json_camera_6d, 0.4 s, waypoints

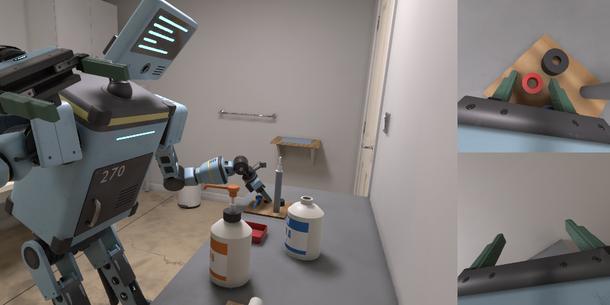R -175 -78 394, 91 24 -34, -42 54 -73, 110. L 179 211 1499, 60 74 31, 22 22 -95, 58. Base. Camera 1329, 4 -98 -21
{"right": {"position": [-0.175, -0.078, 0.394], "rotation": [-0.009, -0.807, -0.590, -0.416, 0.540, -0.732], "gripper": 0.110}, "left": {"position": [0.179, 0.211, 1.499], "rotation": [0.772, -0.636, 0.028, 0.215, 0.220, -0.951], "gripper": 0.058}, "base": [0.000, 0.000, 0.000]}

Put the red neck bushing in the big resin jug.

{"right": {"position": [-0.175, -0.078, 0.394], "rotation": [-0.010, -0.807, -0.590, -0.416, 0.540, -0.732], "gripper": 0.110}, "left": {"position": [0.179, 0.211, 1.499], "rotation": [0.771, -0.636, 0.028, 0.216, 0.220, -0.951], "gripper": 0.027}, "base": [0.000, 0.000, 0.000]}
